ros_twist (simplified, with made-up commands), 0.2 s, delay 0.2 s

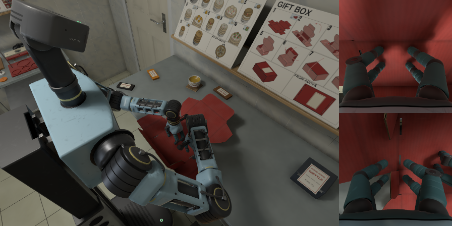R 393 -128 866, 0 0 -100, 4 100 0, 29, tips 18 -22 131, 19 23 131, -19 23 131, -19 -23 131. L 395 24 817, 0 0 -100, -5 -100 0, 46, tips 19 31 131, 19 -31 131, -19 -30 131, -19 30 131. Base. Camera 45 -478 1703, 36 56 -75, 80 -60 -6

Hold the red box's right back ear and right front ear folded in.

right_twist: {linear: {x: 0.000, y: 0.000, z: 0.000}, angular: {x: 0.00, y: 0.00, z: 0.00}}
right_gripper: {position: 0.012}
right_thumb: {thumb_x: 0.000, thumb_y: 0.020, thumb_z: 0.000}
right_index: {index_x: 0.000, index_y: -0.015, index_z: 0.000}
right_middle: {middle_x: 0.000, middle_y: -0.015, middle_z: 0.000}
right_ring: {ring_x: 0.000, ring_y: 0.015, ring_z: 0.000}
left_twist: {linear: {x: 0.000, y: 0.000, z: 0.000}, angular: {x: 0.00, y: 0.00, z: 0.00}}
left_gripper: {position: 0.045}
left_thumb: {thumb_x: 0.000, thumb_y: -0.003, thumb_z: 0.005}
left_index: {index_x: 0.000, index_y: 0.000, index_z: 0.000}
left_middle: {middle_x: 0.000, middle_y: 0.000, middle_z: 0.000}
left_ring: {ring_x: 0.000, ring_y: 0.000, ring_z: 0.000}
cmd_vel: {linear: {x: 0.000, y: 0.000}, angular: {z: 0.00}}
